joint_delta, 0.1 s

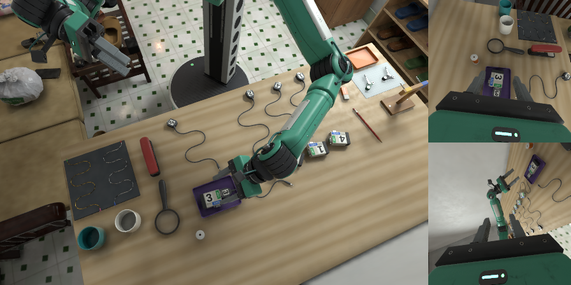R joints 66 1 -37 81 -92 76 -121, 624 163 421, -8 91 -40, 1 -40 -92, 44. L joints 39 59 -29 79 -90 64 -41, 694 485 154, 51 -44 -74, -66 -75 0, 64. Torso joints 642. Camera 835 539 869, -33 -20 -92, -54 84 1

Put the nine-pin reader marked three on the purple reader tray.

done
